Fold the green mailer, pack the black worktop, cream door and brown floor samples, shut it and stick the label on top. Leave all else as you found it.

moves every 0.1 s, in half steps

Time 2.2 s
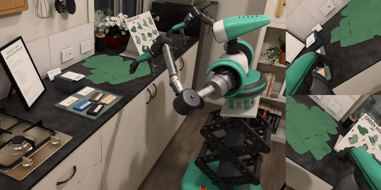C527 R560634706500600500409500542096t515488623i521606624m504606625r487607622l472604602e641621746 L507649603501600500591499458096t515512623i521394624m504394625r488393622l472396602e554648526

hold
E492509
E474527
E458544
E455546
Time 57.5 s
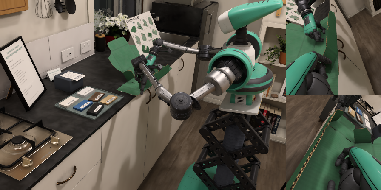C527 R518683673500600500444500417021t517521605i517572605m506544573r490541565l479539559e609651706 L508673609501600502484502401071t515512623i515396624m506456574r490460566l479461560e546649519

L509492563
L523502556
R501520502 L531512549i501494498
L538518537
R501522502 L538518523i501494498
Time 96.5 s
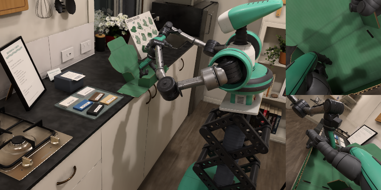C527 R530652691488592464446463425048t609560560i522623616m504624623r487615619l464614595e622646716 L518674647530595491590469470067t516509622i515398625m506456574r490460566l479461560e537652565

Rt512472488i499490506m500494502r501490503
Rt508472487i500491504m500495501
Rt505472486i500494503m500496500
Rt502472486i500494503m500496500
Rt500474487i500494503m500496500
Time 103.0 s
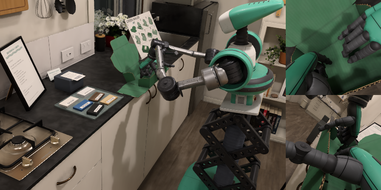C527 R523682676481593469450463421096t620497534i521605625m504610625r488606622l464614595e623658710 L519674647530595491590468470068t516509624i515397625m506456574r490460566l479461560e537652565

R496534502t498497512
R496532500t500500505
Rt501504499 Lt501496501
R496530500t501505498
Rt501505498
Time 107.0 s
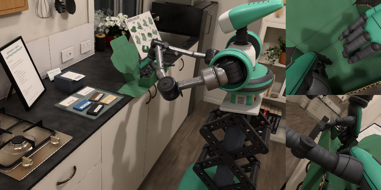C527 R523682676480593469451463421088t622504523i521605625m504610625r488606622l464614595e623659710 L518674647530595491590468470066t516508623i515398625m506456574r490460566l479461560e537652565

Rt497488515
R496532500t498491511 Lt499500500
R496532500t499495508
R496528500t498495511
R497510499t497494515
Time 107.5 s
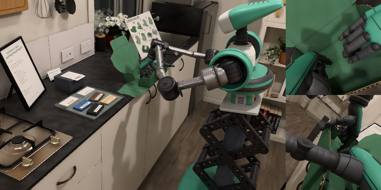C527 R523683676480593469451463421092t622501527i521605625m504610625r488606622l464614595e623659710 L518674647530595491590468470066t515508623i515398625m506456574r490460566l479461560e537652565

R497486499t496494519
R498466501t498497515
R498452501t502505499
R504440503498502505500t502504498 Lt500499500
R512436505503502501500t501501493 Lt501499500
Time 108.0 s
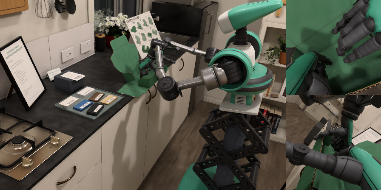C527 R524670676476592469452461422092t622501539i521605625m504610625r488606622l464614595e624657712 L518674647530595491590468470066t515508623i515399625m506456574r490460566l479461560e537652565

R530442516508506494500t500500492e520468528
R553454530513510487500e540462536
R569464540518512482500e553460539
R574470541520514481500 Li503509502
R575474543521514479500
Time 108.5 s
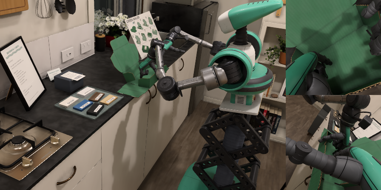C527 R540659685486598484440479423091t622501531i521605625m504610625r488606622l464614595e634648720 L518674647530595491590468470066t515508623i515399625m506456574r490460566l479461560e537652565

R575474543522514478500
R571474540521512479500
R562476536518512482500
R541484524512508488500
R517494512
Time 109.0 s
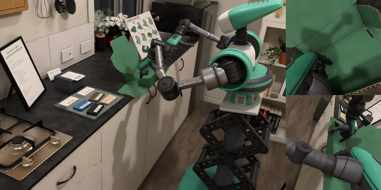C527 R557653693499600500431499427091t622501531i521605625m504610625r488606622l464614595e645639725 L518674647530595491590468471066t516508623i515399625m506456574r490460566l479461560e537652565

R500502504501500497500
hold
R496502502
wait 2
Rt499496510i499500500m500495500 Lt501500500
Rt485486541i497500500m500475498r500484501l501496503
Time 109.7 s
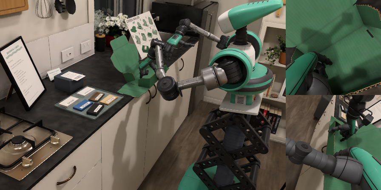C527 R557653693500600500431500427091t622501534i521605624m504609625r488606622l464614595e645639725 L518674647530595491590468471066t516508623i515399625m506456574r490460566l479461560e537652565

Rt462481565i496501500m501447482r500457492l503471512
Rt432483570i495501499m502442458r502438464l511436499
Rt409498552m502461453r502452447l514431468
Rt431505527r502479454l508455456 Lt501499500
Rl505488465
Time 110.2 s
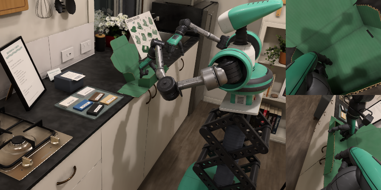C527 R557653693500600500431500427074t529484622i516603625m506544578r490540573l476538574e645639725 L518674647530595491590468471066t516509623i515400625m506456574r490460566l479461560e537652565

Rl502501487
Rt495502500l501501495 Lt501500500
Rm500500499
Lt501500500
hold
hold
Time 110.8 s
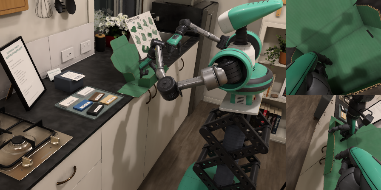C527 R557653693500600500431500427070t515488623i515603625m506544574r490540566l478539560e645639725 L518674647530595491590468471066t517509622i515400625m506456574r490460566l479461560e537652565

hold
hold
R516520496
R535542494
R538556495
R523560497
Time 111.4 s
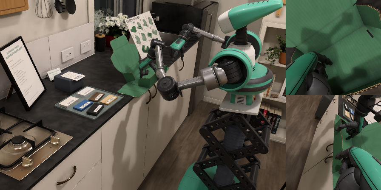C527 R562660692500600501431500427070t515488623i515603624m506544574r490540566l478539560e654639725 L518674647530595491590468471066t517509622i515400625m506456574r490460566l479461560e537652565

R499560503
R476554510
R455540518
R444524521
R438514519500498500500e443516493 Li502509502
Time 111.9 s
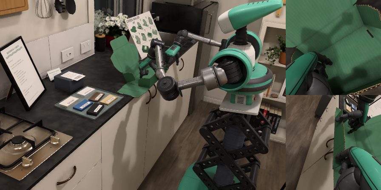C527 R554672696500600500431500427070t515488623i516604624m506544574r490540566l478539560e650644724 L518674647530595491590468471066t517509622i515400625m506456574r490460566l479461560e537652565

R438512511
R440510496
R443508479
R453506463i499504498
R464506451i499505498
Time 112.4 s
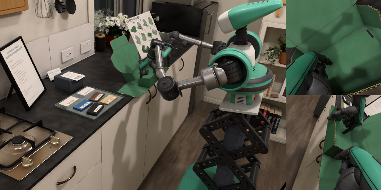C527 R541674691500600500432500427069t515488623i515602625m506544574r490540566l478539560e635647721 L518674647530595491590468471066t517509622i515400625m506456574r490460566l479461560e537652565

R480506445i499506498
R495504445i499507497
R507504452i500506498
R514504462
R510504479
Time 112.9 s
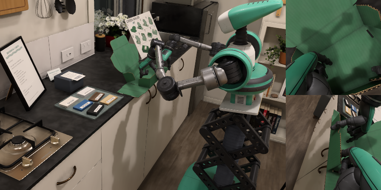C527 R541675679500600500432500427073t515488623i513609622m506544574r490540566l478539560e632649719 L518674647530595491590468470067t517510622i515400625m506456574r490460566l479461560e537652565

Ri501499500
Ri502499501
R499502498i503499501
Ri503499501
R496498504502498499500
R487488513i503497501
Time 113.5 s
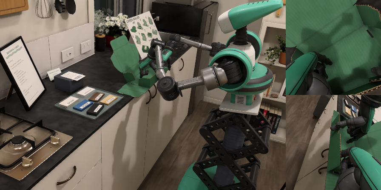C527 R541675678500600500431500427073t515488622i514608623m506544574r490540566l478539560e632649719 L518674647530595491590468470067t517510622i515399625m506456574r490460566l479461560e537652565

R482470522i503498501
R484446526i502498501
R489432528
R492428533i500499500
R491438545i499500500
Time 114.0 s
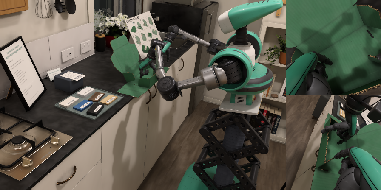C527 R538661685500600500432500427071t515488622i517604624m506544574r490540566l478539560e627644719 L518674647530595491590468470066t517509622i515400625m506456574r490460566l479461560e537652565

R487454560i498501500
R485468568
R484478566500502500500i499500500
R486486552e492480502
R490494529
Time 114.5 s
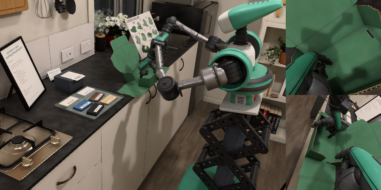C527 R535652700500600500431500427071t515488622i515605624m506544574r490540566l478539560e624639720 L518674647530595491590468471066t517509622i515400625m506456574r490460566l479461560e537652565

hold
hold
hold
R498502501
hold
hold
Li503509502
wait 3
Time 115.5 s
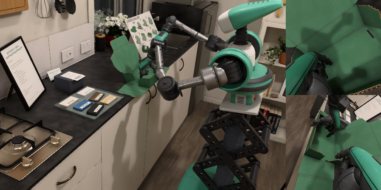C527 R535652701500600500431500427071t515488622i515605624m506544574r490540566l478539560e624638720 L518674647530595491590468471066t517509622i516400625m506456574r490460566l479461560e537652565

R487518515500512500500
R478538524500522500500
R472558525499524498500 Li502509502
R471566514500520500500
R473566495500512500500
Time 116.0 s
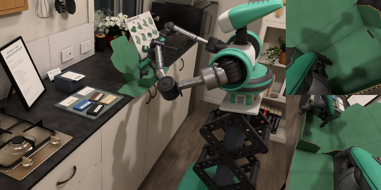C527 R530662705500600500421500439071t515488622i515605624m506544574r490540566l478539560e625641719 L518674647530595491590468471066t517509622i516400625m506456574r490460566l479461560e537652565

R480558478
R487534460
R489512447
R482506446
R472510453
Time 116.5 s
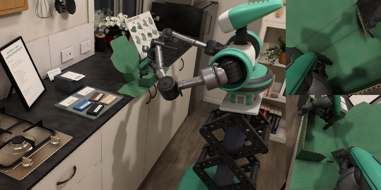C527 R526670694500600500420500440071t515488622i515605624m506544574r490540566l478539560e623646717 L518674647530595491590468471066t517509622i516400625m506456574r490460566l479461560e537652565

R467512465
R471508474
R496492487e496492502
R521468496
R529438508
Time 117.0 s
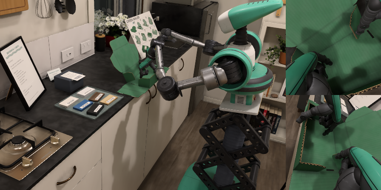C527 R524668689500600500420500440071t515488622i515605624m506544574r490540566l478539560e620645716 L518674647530595491590468471066t517509622i516400625m506456574r490460566l479461560e537652565

R523422511498498501500 Lt500499500
R513428509488492504500
R506450504479484508500
R499474498474478511500 Li502509502
R493492495471476510500
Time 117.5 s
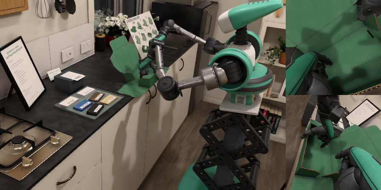C527 R527653689494599485428486432071t515488622i515605624m506544574r490540566l478539560e621642717 L518674647530595491590468471066t517509622i515400625m506456574r490460566l479461560e537652565

R492502493471474510500
R492502493472476512500
R494502492474478511500
R495502494478482509500
R495502498487490504500
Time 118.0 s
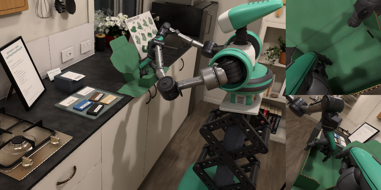C527 R526653686490592463445464425071t515488622i515605624m506544574r490540566l478539560e618647714 L518674647530595491590468471066t517509622i515400625m506456574r490460566l479461560e537652565

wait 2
R498502501
Li501509502
hold
Rt501501501i500501500
Rt522515503i502509496m500500510r500500502
Rt551544495i505520490m498517538r499502524l501499507
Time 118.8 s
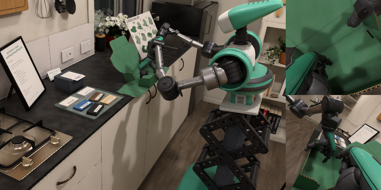C527 R526653686490592462445463425069t520491624i516606624m506544576r490540567l478539560e617647713 L518674647530595491590468470066t517509622i515400625m506456574r490460566l479461560e537652565

Rt558573476i509536476m497565550r496536552l495513535
Rt532588457i509531476m498598524r492588540l486551543 Li502509502
Rt494576456i507521481m500592489r494596510l478578520
Ri503507492r496567484l483568494
Rt486520486m501516488l494535485
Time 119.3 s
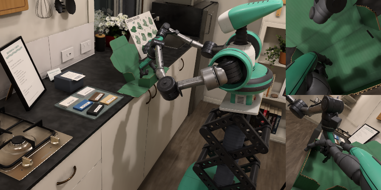C527 R526653686490592462445463425036t570591582i526641600m504643611r483628612l461599602e617647713 L518674647530595491590468470066t517509622i515400625m506456574r490460566l479461560e537652565

Rt493506496i501503496m501505495r500509491l501511492
Rt501498502i500501499m500494506r502494504l505498503
Rt503496500i498489510m500488511r503488510l505497504 Li503509502
Rt503497498i496492508m499488511r503488509
Rt528485493i497491508m499487510r502488508l501497503
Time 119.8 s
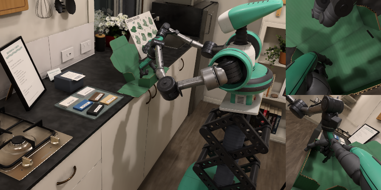C527 R526653686490592462445463425025t561599576i525635607m504644612r485632609l463616593e617647713 L518674647530595491590468470066t517509622i515400625m506456574r490460566l479461560e537652565

Rt531483493i498490507m500487509r502487507
Rt529481494i499491506m500487508r501487507
Rt523477492m500490505r501486506
Rt520476491i499495504r501487505
Rt517476490i500495504m500495501
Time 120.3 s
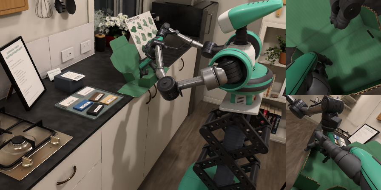C527 R526653686490592462445463425038t603570564i522622616m504625624r487610620l464614595e617647713 L518674647530595491590468471066t517509622i516400625m506456574r490460566l479461560e537652565

Rt514477490i500495503m500495501
Rt511476489i500494503m500495501
Rt509474488i499489505m500495501
Rt507473487i499491504m500495501
Rt504472487m500495500
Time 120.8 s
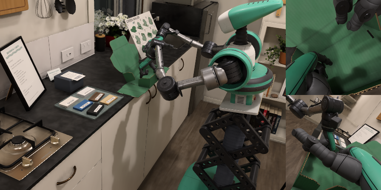C527 R526653686490592462445463425064t621533547i521606624m504617625r488606622l464614595e617647713 L518674647530595491590468471066t517509622i516400625m506456574r490460566l479461560e537652565

Rt502471486m500496500
Rt500476488m500496500
Rt499485492m500496500
hold
hold
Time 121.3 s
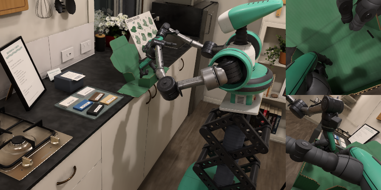C527 R526653686490592462445463425090t622502532i521605624m504610625r488606622l464614595e617647713 L518674647530595491590468471066t517509622i516400625m506456574r490460566l479461560e537652565

hold
Li502508502
hold
R488512490496500497500
R472528476492500493500
R465544466488500488500 Li502509502
R466550468487502487500
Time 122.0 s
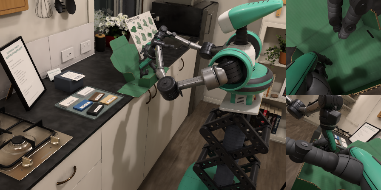C527 R523656682493591458444462427091t622501532i521605624m504610625r488606622l464614595e613649710 L518674647530595491590468471066t517509622i515400625m506456574r490460566l479461560e537652565

R479554475488502486500
R492554484488502486500
R501552493490502485500e501514493
R503548496492502488500e503512496
R504540498494502492500
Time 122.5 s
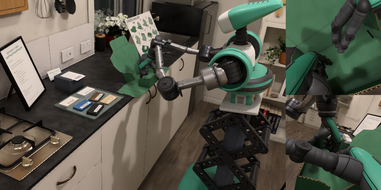C527 R521670677504586449438463431091t622501532i521605624m504610625r488606622l464614595e611653706 L518674647530595491590468471066t517509622i515400625m506456574r490460566l479461560e537652565

R503534496
R506526495
R513518491
R517514489
R519512488
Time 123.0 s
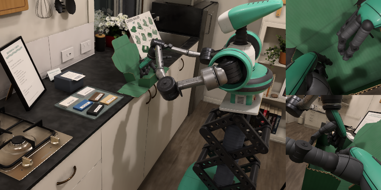C527 R524676675505585448436463432091t622501532i521605624m504610625r488606622l464614595e614657706 L518674647530595491590468471066t517509622i515400625m506456574r490460566l479461560e537652565

R515516490502500504500
R510518493506498508500
R504522498510498515500
R499524503513498522500
R496524504516498528500
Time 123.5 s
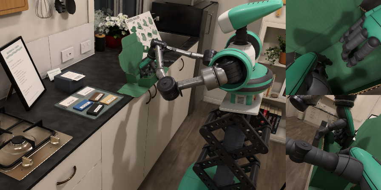C527 R526680673498588453441461430091t622501532i521605624m504610625r488606622l464614595e620660708 L518674647530595491590468470066t517509622i515400625m506456574r490460566l479461560e537652565

R492524506517496530500
R490520507516496528500
R488516508514498524500
R490510507510500515500
hold
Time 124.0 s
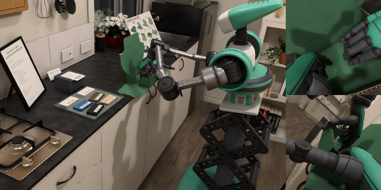C527 R523685675476591468452460422091t622501532i521605624m504610625r488606622l464614595e625663708 L518674647530595491590468471066t517509622i515400625m506456574r490460566l479461560e537652565

Ri500499500
Ri500498501
hold
R496504502i500497501
R496508502i500496501
R498514501i500494502
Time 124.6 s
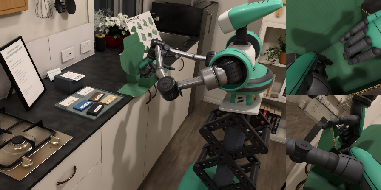C527 R523685675475591468452460422091t622501532i521605624m504610625r488606622l464614595e625663708 L518674647530595491590468471066t517509622i515400625m506456574r490460566l479461560e537652565

R498518501
R498522501
R498524501i500493502
R496526502
R496526502500498496500i500492503m501499500
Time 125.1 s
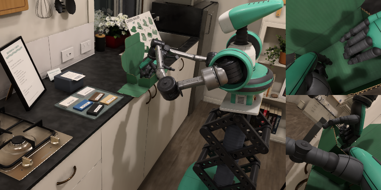C527 R523685676473591467453458422092t622501532i521606624m504610625r488606622l464614595e625664707 L518674647530595491590468471066t517509622i515399625m506456574r490460566l479461560e537652565

Ri500493502
Rm501498500
Ri500492503
Rm500498501
R498528501i500493502m499499501
R498530501i500491503 L504518498496502493500
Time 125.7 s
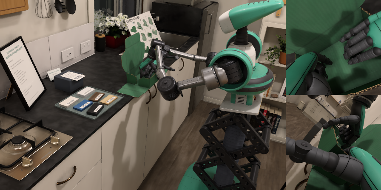C527 R523685675473590467454457422091t622501532i521606624m504609625r488606622l464614595e625664707 L518674647530595491590468471066t517509622i515399625m506456574r490460566l479461560e537652565

Ri500490503m498500501 L507496496499506498500
R496530502i501488503 L510470497501512506500e487478487
Ri501487504m498500500 L506444499504514513500t498503501i500499500e480458483
Rm500499499 L504436496506514517500i498489498e484462481
Ri500490503m501498499 L495436485509516518500t498503500i498487497e488474470
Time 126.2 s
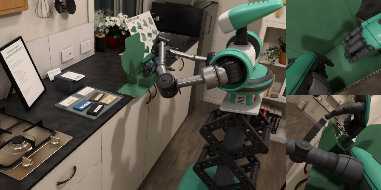C527 R523685676472590467454457422092t622501532i522606624m503610625r488606622l464614595e625664707 L521665646520598491590478461067t516511623i517404626m506456574r490460566l479461560e534646562

L487442473510520520500
R498532501i499498501m502500500 L471450459512524521500
Ri499497501m502500501 L463460449513526522500
Ri499495502m502501501 L462470441514528520500
Ri498491503m501500502 L467478438512530516500
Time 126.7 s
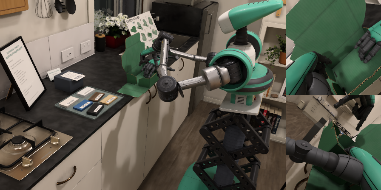C527 R523686676472590467454458422093t622501532i521608623m505611625r488606622l464614595e625664707 L514652635500600501581501441071t515512623i515396624m506456574r490460566l479461560e534644544

Ri498489503m501498502 L472488436511530513500
Ri499489503m499497501 L480496432512532512500e539508398
Ri499487504m499495500 L483498430512534510500
L484500432512532510500
L484500441511528508500
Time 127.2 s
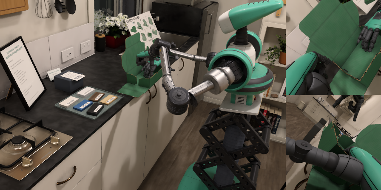C527 R523686675472590467454457422092t622501532i520606624m504610625r488606622l464614595e625664707 L509649617490599513560516422071t515512623i515396624m506456574r490460566l479461560e544644517

R498532501 L486500453507522505500
Ri501499500m500501500 L490500476504512503500
Ri502498501m500502499
hold
Ri502494502 L493504504
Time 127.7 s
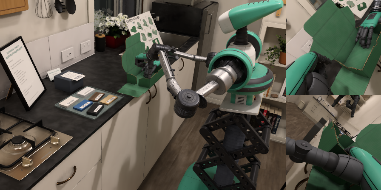C527 R523686676472590467454458422094t622501532i521608623m504612624r488606622l464614595e625664707 L508649611489598518551521417071t515512623i515396624m506456574r490460566l479461560e550640508

Ri502490503m499498500
Ri501489504m499496501
hold
hold
hold
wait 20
